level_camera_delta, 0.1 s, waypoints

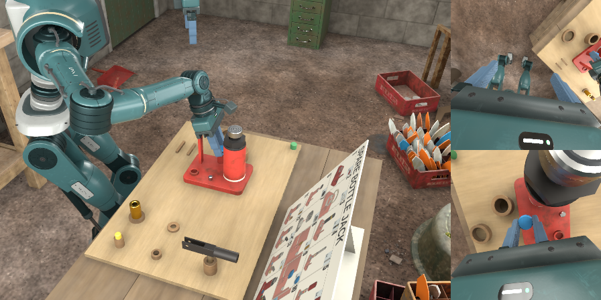R -14 755 984, 31 95 -9, -28 0 -96, 26. L -104 542 1285, 0 100 0, 17 0 -99, 110. Base. Camera 828, 0 61 79, 100 0 0

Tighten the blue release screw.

R502500503501601501474 L500500500 B500500500
